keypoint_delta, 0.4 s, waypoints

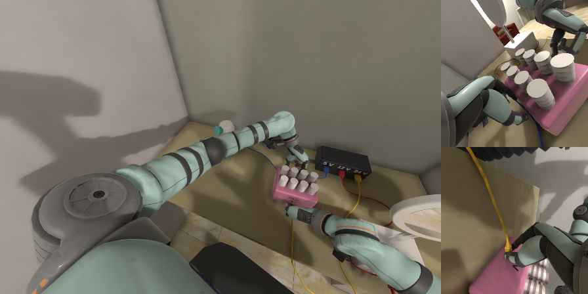R 224 544 203, 22 73 64, -96 6 26, 0, tips 15 31 104, 13 48 106, 6 38 53. L 264 519 339, -9 98 -15, -85 0 52, 18, tips 12 -18 105, 12 -61 105, 6 -36 62. Base. Head 35 42. Camera 1385, -5 73 68, 100 6 0

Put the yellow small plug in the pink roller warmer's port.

R502502503500500502500499502t502532482i508466478m500500500 L499501495503500498494500502t500500500i502501500m500500500 B500500500 E500500
